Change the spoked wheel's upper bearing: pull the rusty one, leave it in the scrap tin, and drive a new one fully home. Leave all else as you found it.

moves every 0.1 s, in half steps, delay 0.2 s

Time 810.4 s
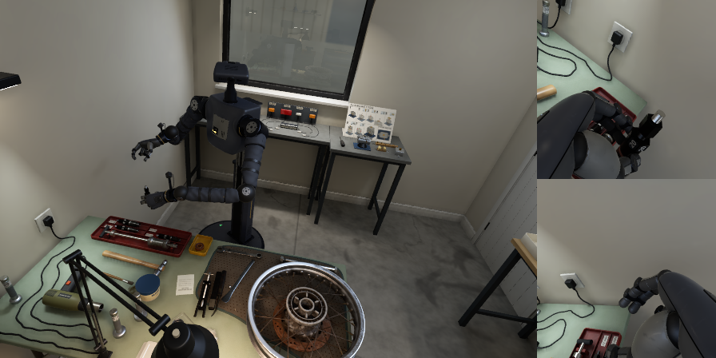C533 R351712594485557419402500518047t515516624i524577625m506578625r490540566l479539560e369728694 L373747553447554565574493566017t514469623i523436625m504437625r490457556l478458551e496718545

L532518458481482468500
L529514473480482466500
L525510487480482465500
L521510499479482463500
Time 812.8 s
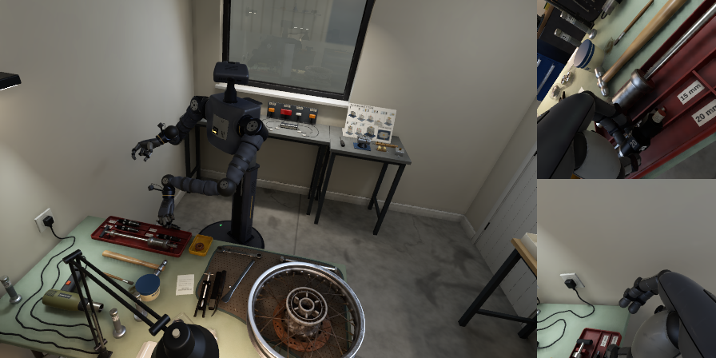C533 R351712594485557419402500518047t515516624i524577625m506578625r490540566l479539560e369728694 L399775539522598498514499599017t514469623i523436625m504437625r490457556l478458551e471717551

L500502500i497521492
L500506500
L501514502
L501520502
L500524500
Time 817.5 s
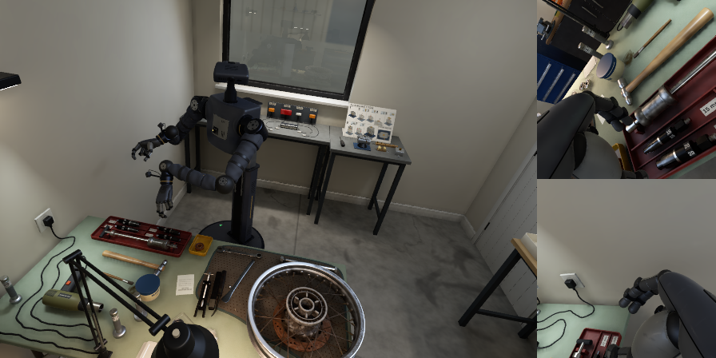C533 R351712594485557419402500518047t515516624i524577625m506578625r490540566l479539560e369728694 L399753539524597497513499599057t515489625i524418625m506417625r490459566l478460560e469709545

R512496485 L502474499
R522494472 L508458493
R533490460 L518446485500502500500i500499500e512470473
R542486448 L536448469501504502500e537466460
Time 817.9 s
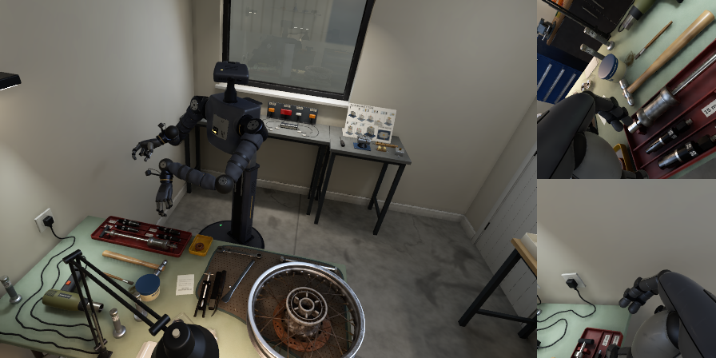C533 R352712592485557419402500518047t515516624i524577625m506578625r490540566l479539560e369729692 L399751539523597497514499599057t515489625i524418625m506417625r490459566l478460560e469708545

R546484441 L558458453501506504500
R543484446e515504419 L580476436504510505500
R538486456e510498436 L595492424504512505500
R526492470 L602498420502512506500
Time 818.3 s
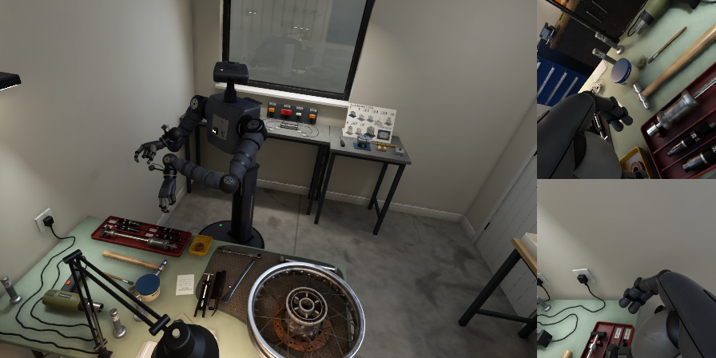C533 R360709581485557419402500518047t515516624i524577625m506578625r490540566l479539560e373733675 L407740533522598497517500599058t515490625i524417625m506417625r490459566l478460560e478703537

R515496482 L602498420503512508500
R506498492 L601500418503512508500e637462495
L601500418502514506500e632450503
L601500418503514508500
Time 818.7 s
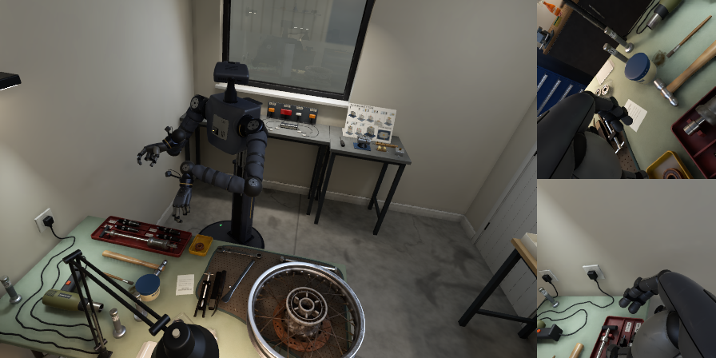C533 R366707574485557420402500519047t515516624i524577625m506578625r490540566l479539560e375733664 L428739515517599497526498597058t515490625i524417625m506417625r490459566l478460560e507698531

L603502417503512508500
L603500415503512508500
L603500415503512508500
L601500418501512508500
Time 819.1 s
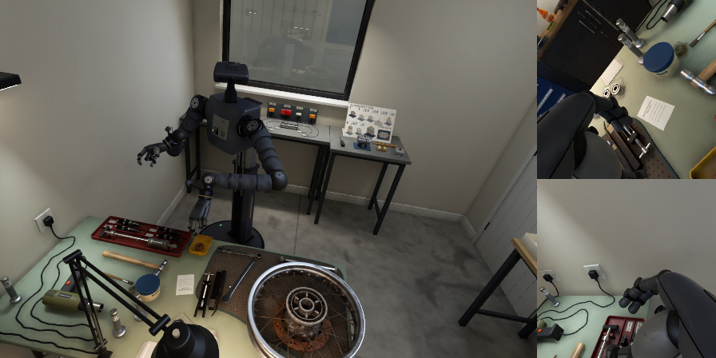C533 R367707573485557419402500518047t515516624i524577625m506578625r490540566l479539560e375733664 L451739497512599498536498593058t515490625i524417625m506417625r490459566l478460560e534687534

L601500418501512508500
L601500418503512508500
L599500419502512506500
L589500426500512506500
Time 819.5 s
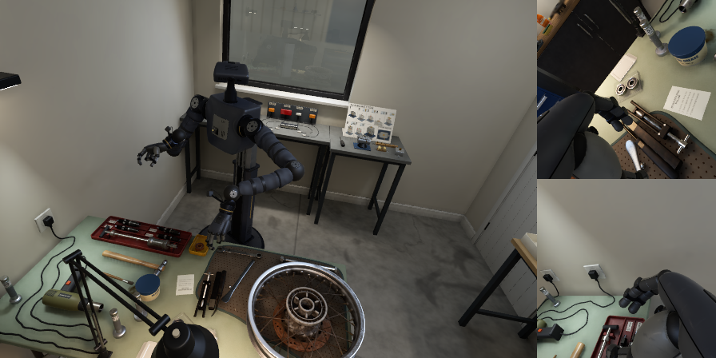C533 R367707573485557419402500518047t515516624i524577625m506578625r490540566l479539560e375733664 L473739478506600499545499589058t515490625i524417625m506417625r490459566l478460560e550676541

L574500438500510506500
L553500457
L532500475501504502500
L513500489
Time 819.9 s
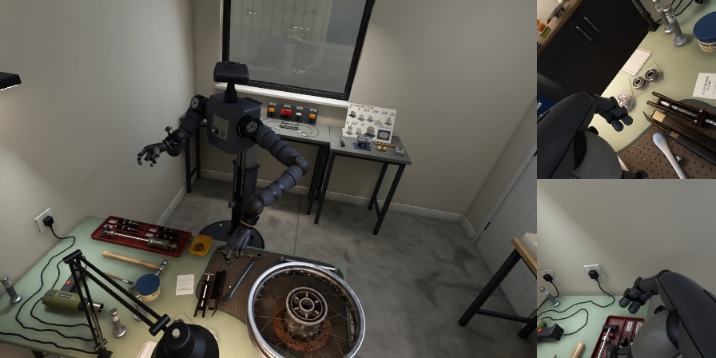C533 R367707573485557419402500518047t515516624i524577625m506578625r490540566l479539560e375733664 L493739462501600500552500585058t515490625i524417625m506417625r490459566l478460560e554672543

hold
hold
hold
hold
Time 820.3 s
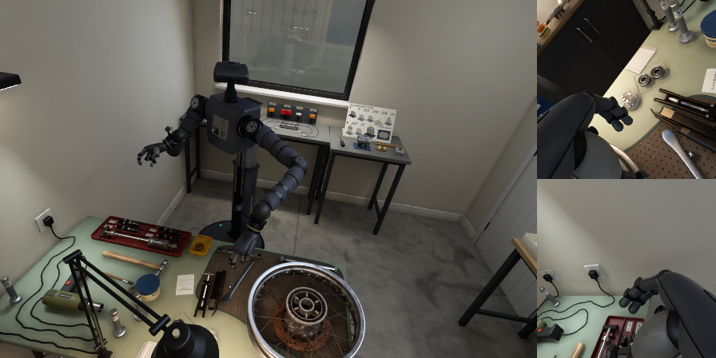C533 R367707573485557419402500518047t515516624i524577625m506578625r490540566l479539560e375733664 L497739458500600500554500584058t515490625i524417625m506417625r490459566l478460560e554673543

B502500504
B509500516
R500500500 B519501533
R500502494 L501502496 B528501549
L502506493 B535502558
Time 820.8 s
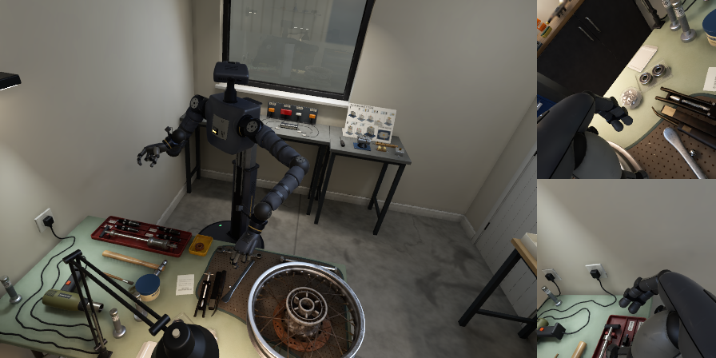C533 R367707571486557419401500516047t515516624i524577625m506578625r490540566l479539560e374733661 L500739458500600500552500585058t515490625i524417625m506417625r490459566l478460560e555673543

B538502564
L502502499 B537502564
L503498503 B534502559
B529501550
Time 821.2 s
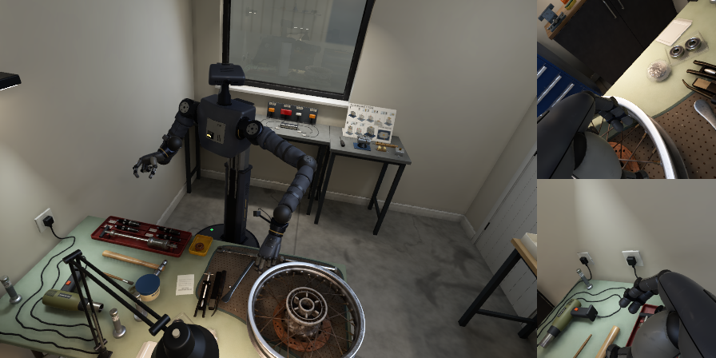C533 R375707542501557418400500499047t515516624i524577625m506578625r490540566l479539560e366733632 L525740454500600500536500593058t515490625i524417625m506417625r490459566l478460560e565673548

L499498503 B521501536
B511500519
R497498505 L497496503 B504500502
L497494503 B503500485
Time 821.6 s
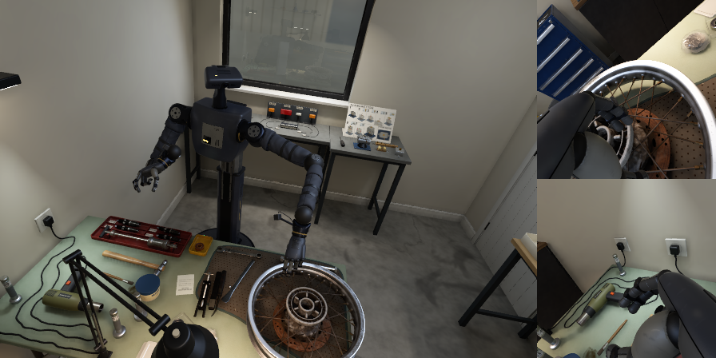C533 R386707518513557419401500484047t515516624i524577625m506578625r490540566l479539560e363733606 L549740454500600500522500598058t515490625i524417625m506417625r490459566l478460560e573673554

B507500470
R494502500 L494500496 B512500456
L491504492 B515500445
B517499437
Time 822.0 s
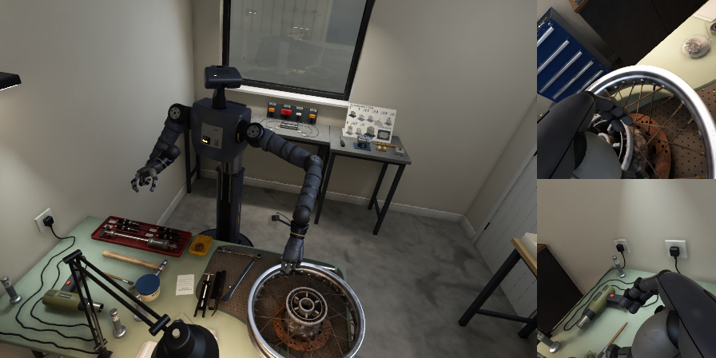C533 R382706520510557418401500487047t515516624i524577625m506578625r490540566l479539560e362733607 L542739450499600500525501597058t515490625i524417625m506417625r490459566l478460560e569673547

B519499431
B520499429
L498498501 B519499430
R498500501 B517499434
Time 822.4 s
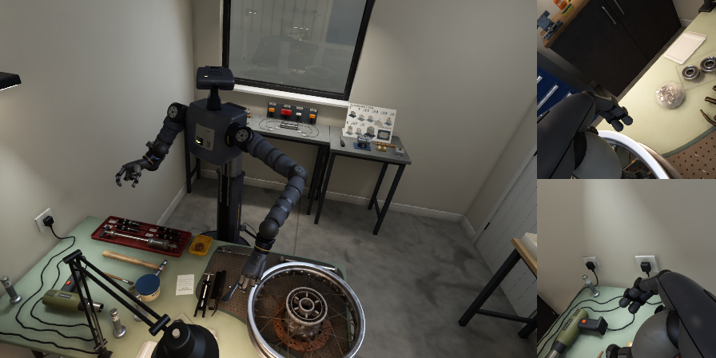C533 R358707528495557418400500506047t515516624i524577625m506578625r490540566l479539560e355733618 L502740429500600500543500590058t515490625i524417625m506417625r490459566l478460560e548673520

B516499442
L505498503 B513500453
R503498501 B509500467
R504498501 L505498503 B505500481
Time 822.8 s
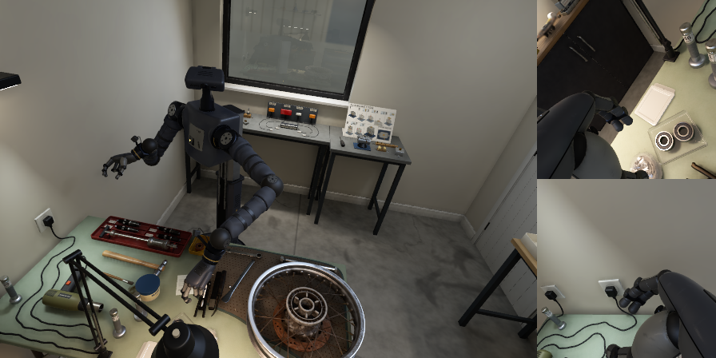C533 R336707542479557421403500526047t515516624i524577625m506578625r490540566l479539560e352733632 L457740417500600500560500580058t515490625i524417625m506417625r490459566l478460560e520673497

R506498500 L507498502
R506498498
L504500501
hold
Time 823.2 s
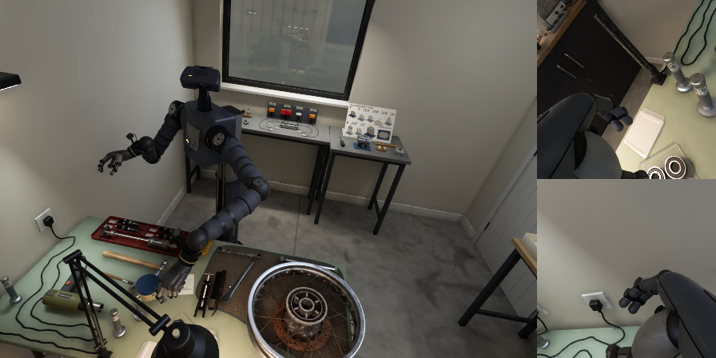C533 R329707548473557422405500532047t515516624i524577625m506578625r490540566l479539560e351733636 L442739415500600500565500576058t515490625i524417625m506417625r490459566l478460560e510673490

hold
hold
hold
hold
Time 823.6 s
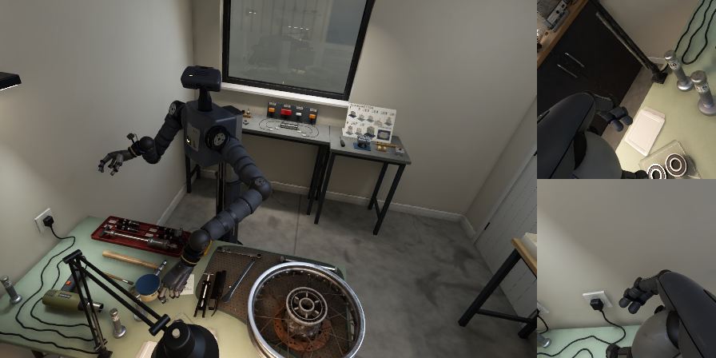C533 R330707548474557422405500532047t515516624i524577625m506578625r490540566l479539560e351733636 L443739415500600500565500576058t515490625i524417625m506417625r490459566l478460560e511673490

R500502500 L500502500
R500512500e500512500 L500512500e500512500
R500528500e500530500 L500528500e500530500
R500544500e501542502 L500542500e500540500
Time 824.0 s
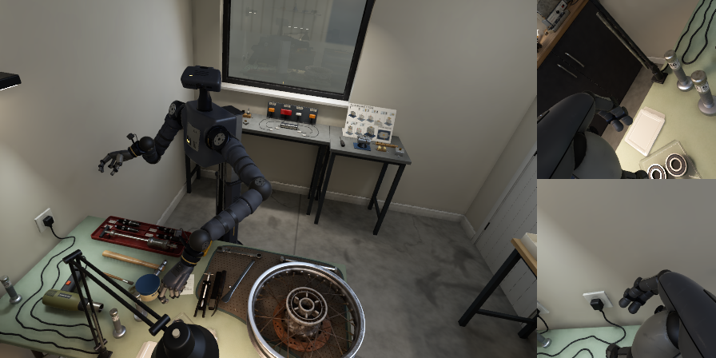C533 R330707548474557422405500532047t515516624i524577625m506578625r490540566l479539560e351733636 L443740415500600500565500576058t515490625i524417625m506417625r490459566l478460560e511673490

R500552500e504546507 L500552500e498544501
R500548500e502544506 L500548500e500544500
R501542502e501540502 L500540500e500542500
R499538503e500540500 L500536500e500538500
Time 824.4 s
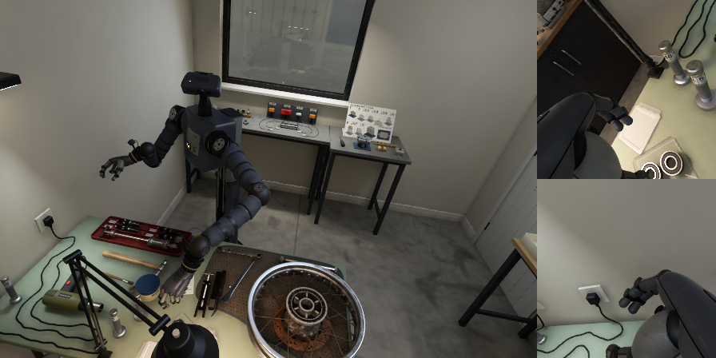C533 R330716547474557422405500532047t515516624i524577625m506578625r490540566l479539560e352741637 L443749415500600500565500576058t515490625i524417625m506417625r490459566l478460560e511681490

R500538500e500540500 L501540502e500540500
R500536500e499538498 L500538500e500538500
R500528500e495536491 L500528500e503534501
Re494522489 L500512500e503522501
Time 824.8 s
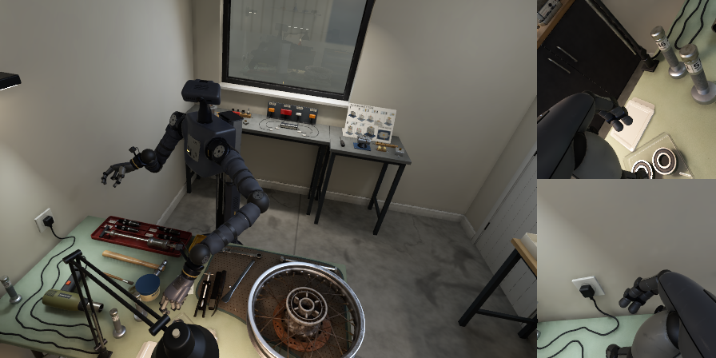C533 R330725548474557422405500532047t515516624i524577625m506578625r490540566l479539560e352750637 L443758415500600500565500576058t515490625i524417625m506417625r490459566l478460560e511690490

R500502500
hold
hold
hold
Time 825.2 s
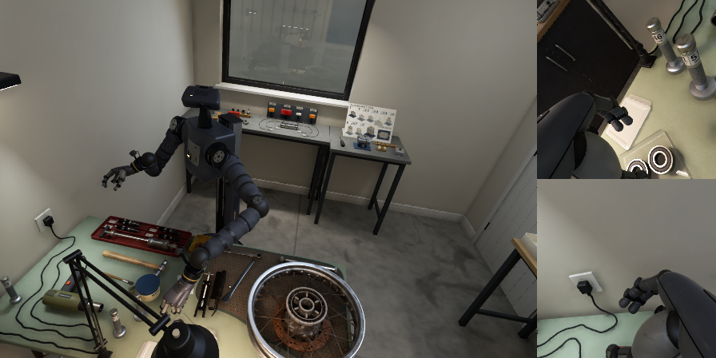C533 R330729548474557422405500532047t515516624i524577625m506578625r490540566l479539560e351755635 L443761415500600500565500576058t515490625i524417625m506417625r490459566l478460560e511695490

L500508500t500499500
L500518500i500501500m500501500
L502532499
L504544499
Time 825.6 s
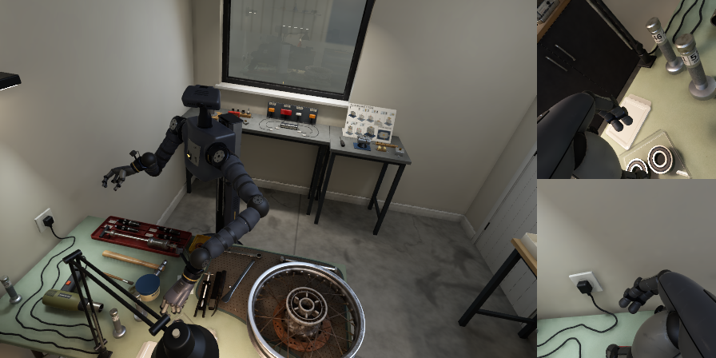C533 R330729548474557422405500532047t515516624i524577625m506578625r490540566l479539560e351755635 L443762415500600500565500576058t515489625i524417625m506417625r490459566l478460560e511695490

L501554497
L501560497
L502556499
L502548499
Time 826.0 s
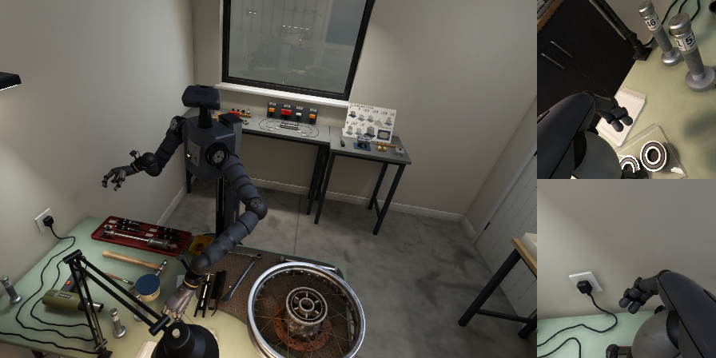C533 R330729548474557422405500532047t515516624i524577625m506578625r490540566l479539560e351755635 L443771414500600500565500576056t515489625i524418625m506418625r490459566l478460560e509699490

L502538499
L500532500
L500526500
L500520500
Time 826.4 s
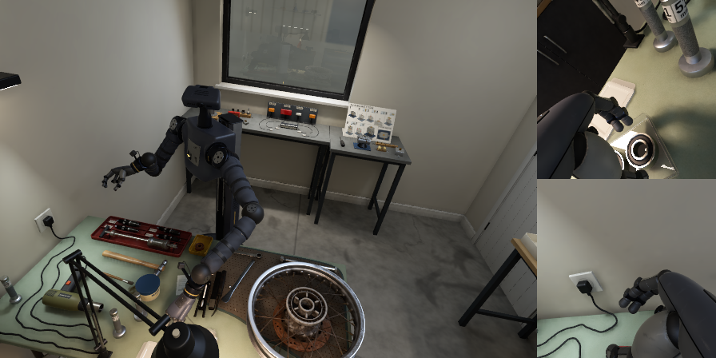C533 R330729548474557422405500532047t515516624i524577625m506578625r490540566l479539560e351755636 L444782414500600500565500576056t515489625i524418625m506418625r490459566l478460560e506704489

L500512500
L501510502
Lt500502500m500498501
hold
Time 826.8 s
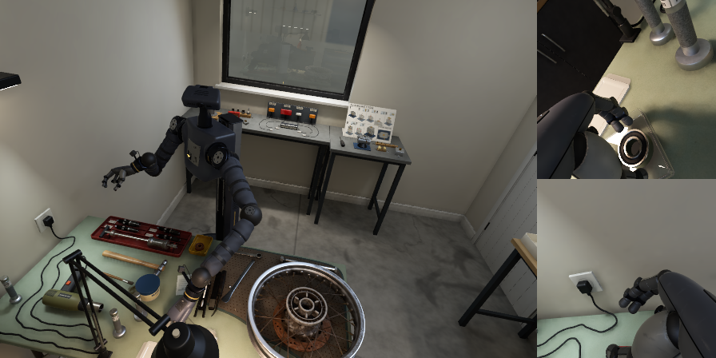C533 R330729548474557422405500532047t515516624i524577625m506578625r490540566l479539560e351755636 L444786414500600500565500576054t515487625i524418625m506419625r490459566l478460560e505707489

Lm500497501
Lt500496500i500508500m500504501
Li500510500
Lt500496500i500505500m500505500
Lt500496500m500505500
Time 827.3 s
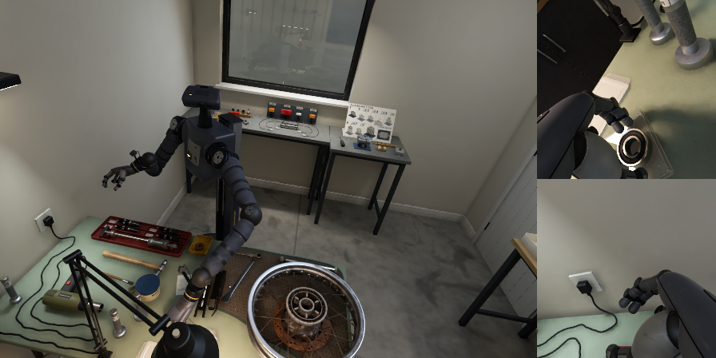C533 R330729548474557422405500532047t515516624i524577625m506578625r490540566l479539560e351755636 L444787414499600500565501576049t515486625i524421626m506421625r490459566l478460560e505707490

Li500502499m500502499
Lt501486497i499509498m500507498r500500498l501500498
Lt502475494i499514497m500511496r500500497
Lt502472492i499514497m499513496l501500497
Lt502472492i499516497m499514496r500500497
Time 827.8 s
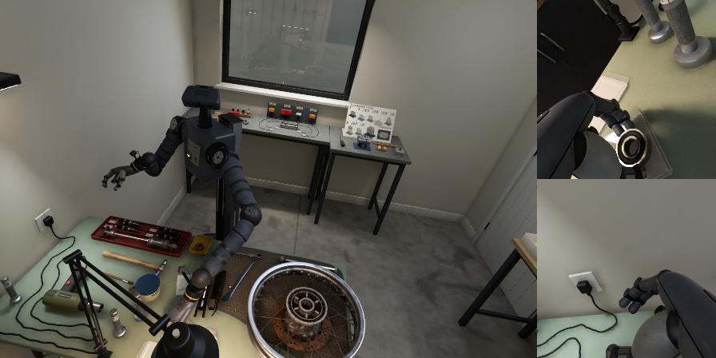C533 R330729548474557422405500532047t515516624i524577625m506578625r490540566l479539560e351755636 L444787414500600500565500576041t515482624i524426625m506426625r490459565l479460559e505707489

Li498516497r500500497l501500498
Lt502473493l501500498
Lt502474493i498515497m500513496r500500497l500500498
Lt502477494i498513497m500511497l500500498
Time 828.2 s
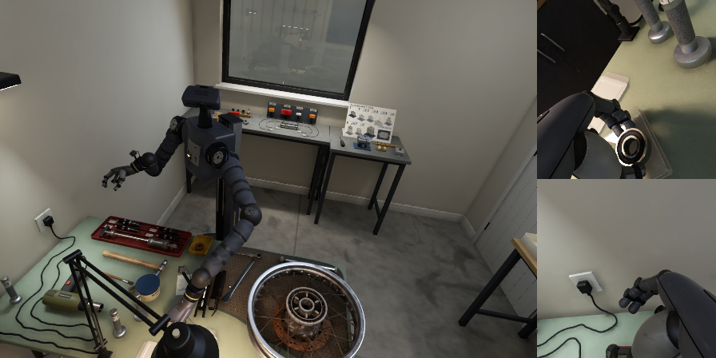C533 R330729548474557422405500532047t515516624i524577625m506578625r490540566l479539560e351755636 L444787414500600500565500576039t515481624i524426625m506427625r490460561l479460556e504707489

Lt502480496i498512498m500509498r500499497l500500498
Lt501482496i499510498m500508498l500499498
L500498500t501485497i499509498m500507498r500499498l500499498
L500492500t501486497
L500482500r499499499l500499499
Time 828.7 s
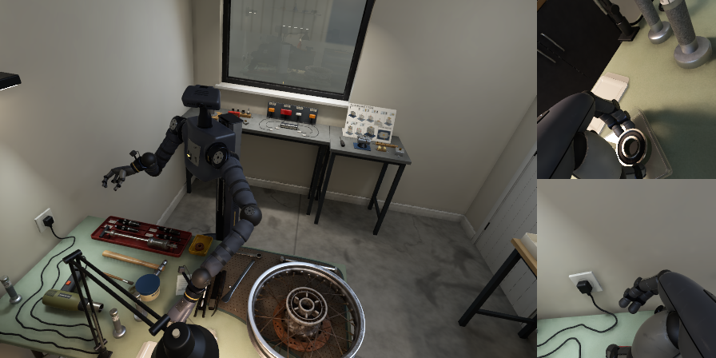C533 R330729548474557422405500532047t515516624i524577625m506578625r490540566l479539560e351755636 L444787414500600500565500576040t515481624i524426625m506427625r490459558l479460553e504707489

L500470500t501481496i499510498m500508498l500499499
L500454500t501477495i499512498m500510497r499499499
L500434500t502475494i499513498m500511497r500499499
L499416503
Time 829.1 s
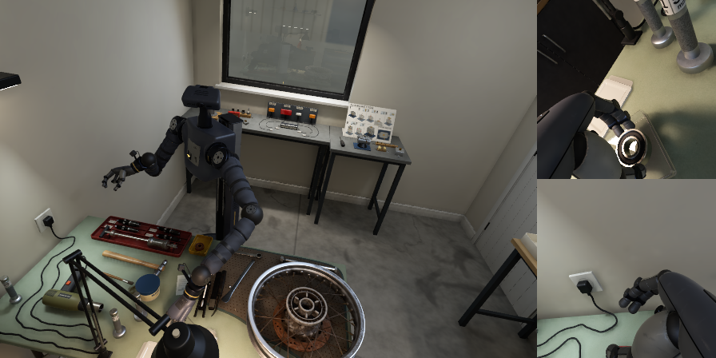C533 R330729547474557422405500532047t515516624i524577625m506578625r490540566l479539560e351755636 L444784414500600500565500576040t515482624i524427625m506427625r490458557l478459551e506705490

L500402500t502477495m500510497
L500394500t502478495i498512497
L498392501t502480496i498511498m500509498
L500398500t502481497i498510498m500508498
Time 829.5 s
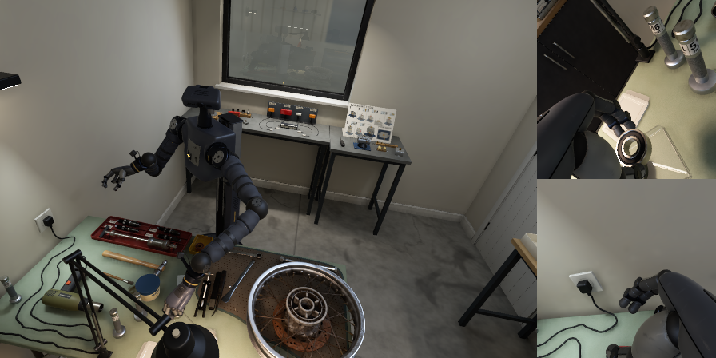C533 R330729548474557422405500532047t515516624i524577625m506578625r490540566l479539560e351755636 L444764414500600500565500576039t515482624i525427626m506427625r490457556l478458551e510697490

L500408500t502482497i498509498m500507498
L500428500t501483497
L500452500t501484497i499509498
L500474500m500506498
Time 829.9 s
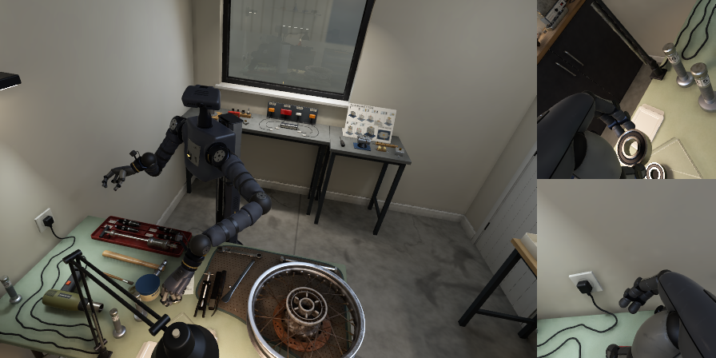C533 R330729548474557422405500532047t515516624i524577625m506578625r490540566l479539560e351755636 L444742414500600500565500576040t515482624i524427626m506427625r490457556l478458551e513691491

Lt501483497
hold
L500498500
hold
L506498504500498500500
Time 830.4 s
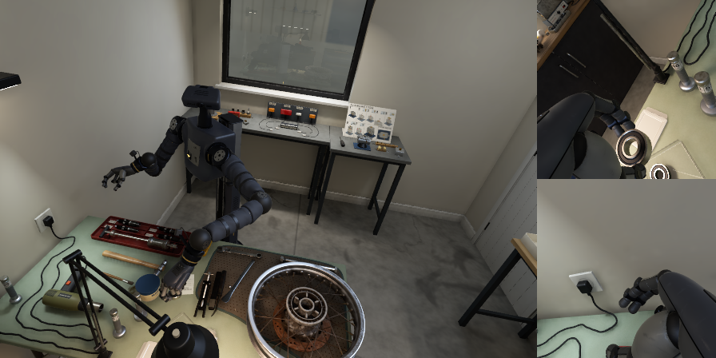C533 R330729548474557422405500532047t515516624i524577625m506578625r490540566l479539560e351755636 L444737414500600500565500576040t515482624i524427625m506427625r490457556l478458551e513690491

L518498509500492500500
L542496518500486500500
L568496528500478500500
L590494537500468500500e560426554
L605492543500462500500e560420567
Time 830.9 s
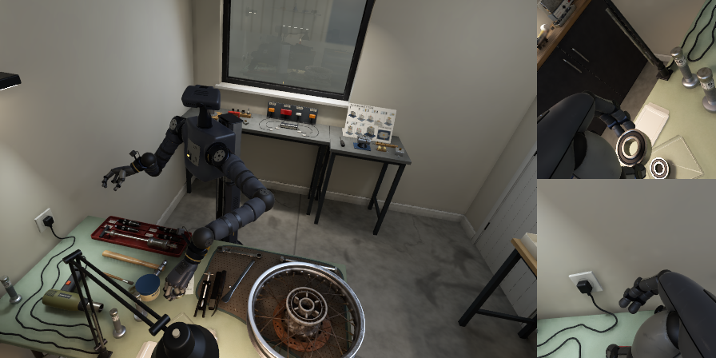C533 R330729547474557422405500532047t515516624i524577625m506578625r490540566l479539560e351755636 L448737416500600500560500580040t515482624i524427625m506427625r490457556l478458551e517686494

L614490546500460500500e551418572
L617492548502458499500e541424573
L614492546502458499500e532434572
L613492543500460500500e527444569
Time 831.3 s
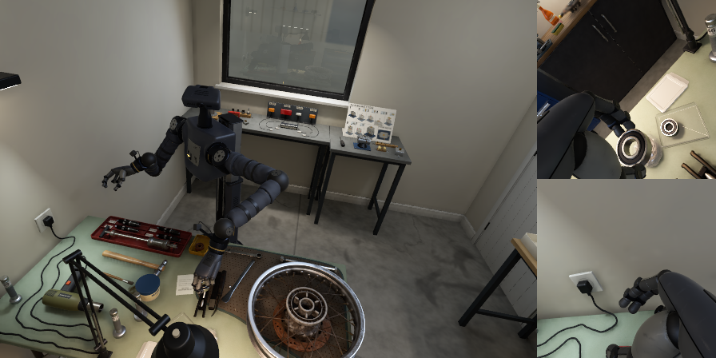C533 R330729548474557422405500532047t515516624i524577625m506578625r490540566l479539560e351755636 L471736425500600499537501593040t515482624i524427625m506427625r490457556l478458551e530669508

L615496536500460500500
L614498525500460500500
L611502512502460499500
L611506497502460499500
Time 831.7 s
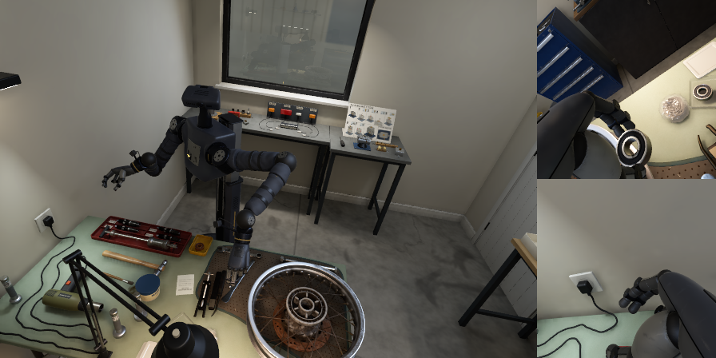C533 R330729548474557422405500532047t515516624i524577625m506578625r490540566l479539560e351755636 L497735434500600499506501600040t515482624i524427625m506427625r490457556l478458551e536656523

L610510489500460500500
L611510484499462498500
L610508482501462497500
L608508483502462499500
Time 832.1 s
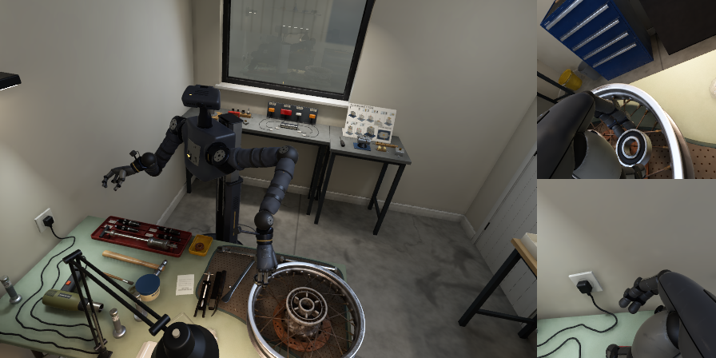C533 R330729548474557422405500532047t515516624i524577625m506578625r490540566l479539560e351755636 L522736434499600500475500597040t515482624i524427625m506427625r490457556l478458551e537653528

L606510482500462500500
L608510481499462498500
L600512484499464498500
L584514487499470498500
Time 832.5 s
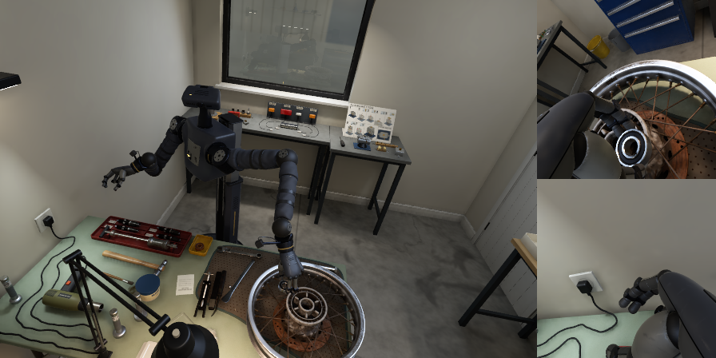C533 R330729548474557422405500532047t515516624i524577625m506578625r490540566l479539560e351755636 L546738430499600500448499585040t515482624i524427625m506427625r490457556l478458551e537656525

L562520490499478498500
L540524493499486498500
L520528496
L506532500499498498500
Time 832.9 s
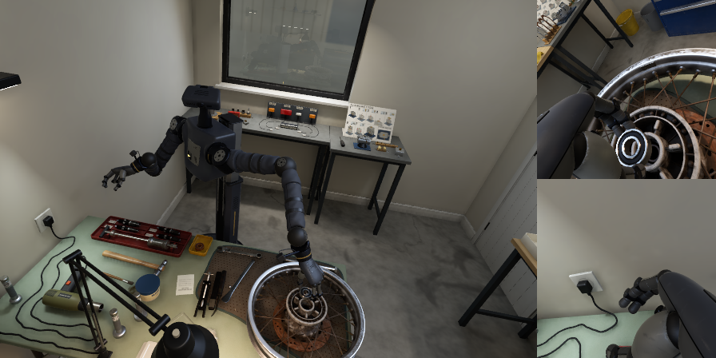C533 R330729548474557422405500532047t515516624i524577625m506578625r490540566l479539560e351755636 L565742427499600500430500571040t515482624i524427625m506427625r490457556l478458551e536662518

L501532502
L498528501
L500520500
L501514502
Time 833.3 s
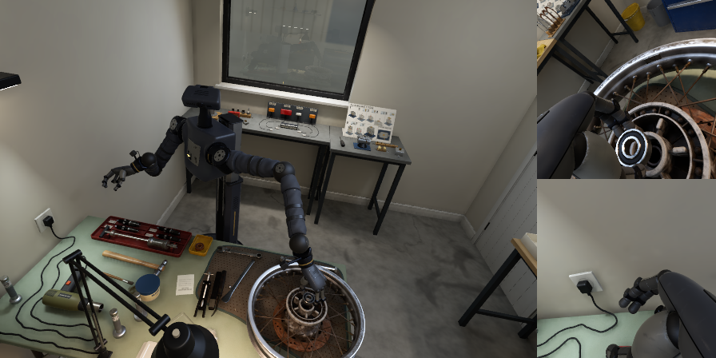C533 R330729548474557422405500532047t515516624i524577625m506578625r490540566l479539560e351755636 L568749427500600500427500569040t515482624i524427625m506427625r490457556l478458551e535666515

L498508501
hold
hold
hold
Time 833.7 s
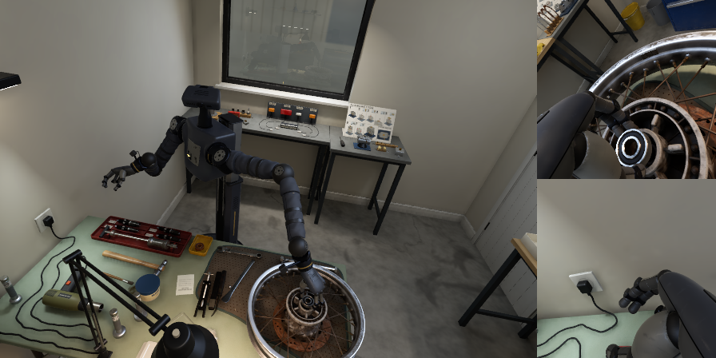C533 R330729548474557422405500532047t515516624i524577625m506578625r490540566l479539560e351755636 L568753426500600500428501569040t515482624i524427625m506427625r490457556l478458551e534667514

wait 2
L500500500499500503500
L500502500
L500502500
L500502500499500503500
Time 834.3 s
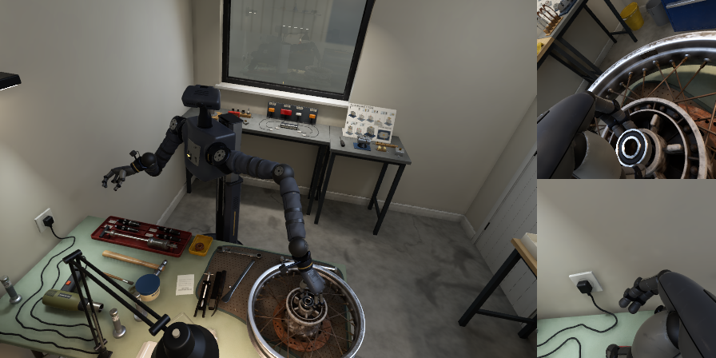C533 R330729548474557422405500532047t515516624i524577625m506578625r490540566l479539560e351755636 L568753426499600499428500569040t515482624i524427625m506427625r490457556l478458551e534668514

L498504501
L498504501
L500504500501500502500
L500504500
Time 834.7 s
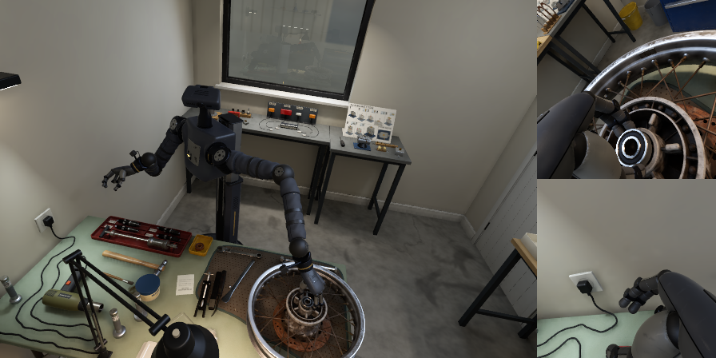C533 R330729548474557422405500532047t515516624i524577625m506578625r490540566l479539560e351755636 L567754426498600499428500569040t515482624i524427625m506427625r490457556l478458551e534668514

L500504500
L501504502
hold
L500504500t502482497i498510498m501507498
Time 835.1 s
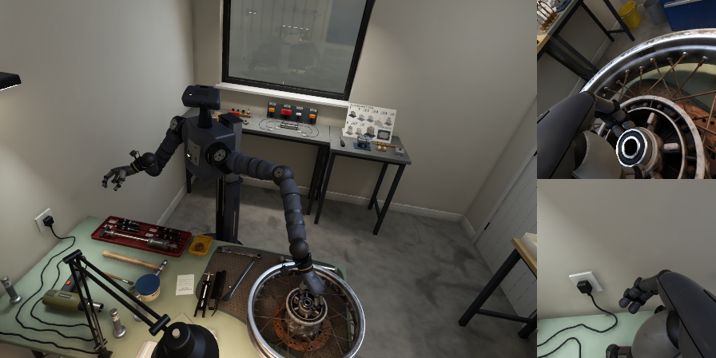C533 R330729548474557422405500532047t515516624i524577625m506578625r490540566l479539560e351755636 L567755426497600499428499569040t515482624i524427625m506427625r490457556l478458551e534669513

Li498511498m501508498
Lt502481496
hold
hold
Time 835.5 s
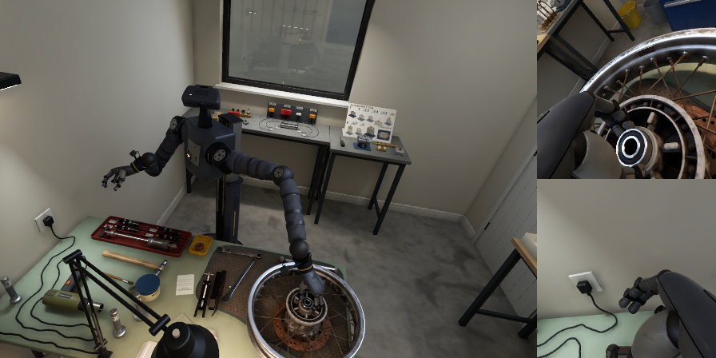C533 R330729548474557422405500532047t515516624i524577625m506578625r490540566l479539560e351755636 L567755426497600499428499569040t515482624i523427625m507427625r490457556l478458551e534669513

L498502501
L498500501
L498500501
hold
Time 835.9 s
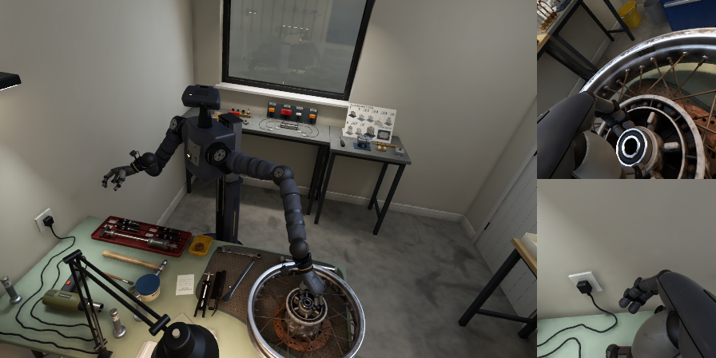C533 R330729548474557422405500532047t515516624i524577625m506578625r490540566l479539560e351755636 L567755426497600499428499569040t515481624i523426626m507427625r490457556l478458551e534669513

hold
L498502501
hold
L496502501
hold
L497502499
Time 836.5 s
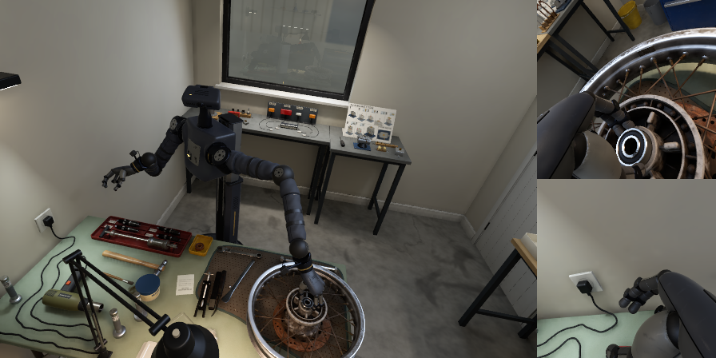C533 R330729548474557422405500532047t515516624i524577625m506578625r490540566l479539560e351755636 L567755426497600499428499569040t515481624i523426626m507426625r490457556l478458551e534669513

L499500498
hold
L499502498
L502502499
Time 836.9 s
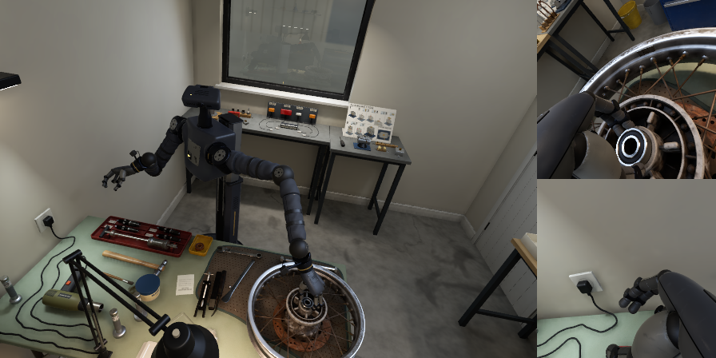C533 R330729548474557422405500532047t515516624i524577625m506578625r490540566l479539560e351755636 L567755426497600499428499569040t515481624i523426626m507426625r490457556l478458551e534669513

hold
L501500502
L499500503
hold
